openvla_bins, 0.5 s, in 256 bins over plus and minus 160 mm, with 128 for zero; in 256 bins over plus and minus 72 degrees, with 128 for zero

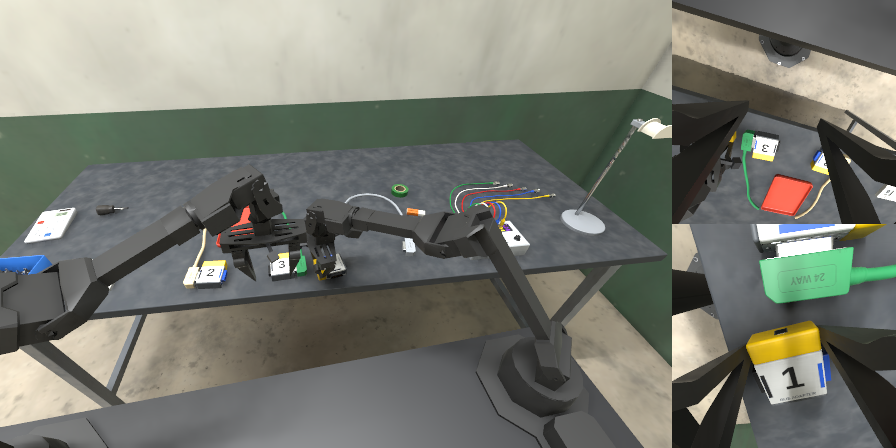R -45 117 840, -2 73 69, -32 -65 69, 62. L -127 94 603, 2 79 61, -98 13 -13, 66. Camera 665, 0 -75 -66

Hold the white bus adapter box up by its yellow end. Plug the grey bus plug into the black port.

128 126 126 128 128 128 255 128 128 128 128 128 128 255
